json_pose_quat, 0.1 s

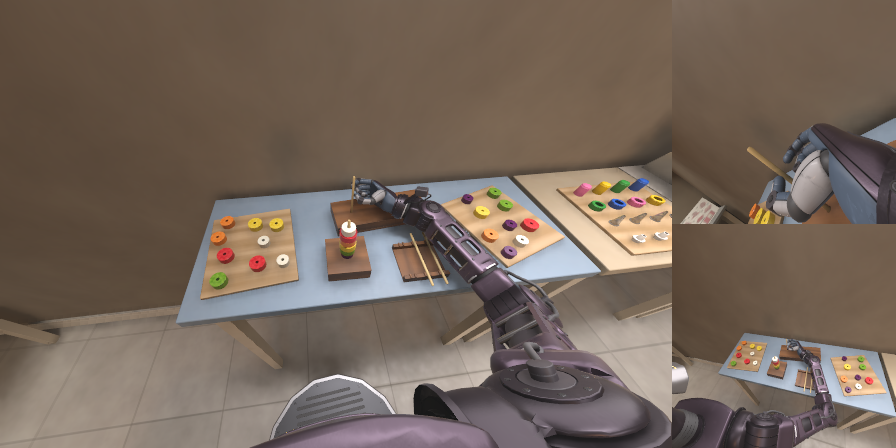R 546 -147 969, -1 99 11, 100 1 -1, 10, tips 15 23 90, 15 56 92, 5 37 61, -9 34 52, -19 33 47. Base. Camera 127 -18 1353, 64 -13 -76, -20 -98 0
{"arm": {"position": [0.546, -0.147, 0.969], "rotation": [0.533, -0.473, -0.472, -0.519], "gripper": 0.010, "thumb": [0.015, 0.023, 0.090], "index": [0.015, 0.056, 0.092], "middle": [0.005, 0.037, 0.061], "ring": [-0.009, 0.034, 0.052], "little": [-0.019, 0.033, 0.047]}, "base": [0.000, 0.000, 0.000]}

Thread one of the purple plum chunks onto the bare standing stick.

{"arm": {"position": [0.546, -0.164, 0.973], "gripper": 0.011, "thumb": [0.014, 0.023, 0.090], "index": [0.015, 0.056, 0.091], "ring": [-0.009, 0.034, 0.054], "little": [-0.018, 0.033, 0.047]}}
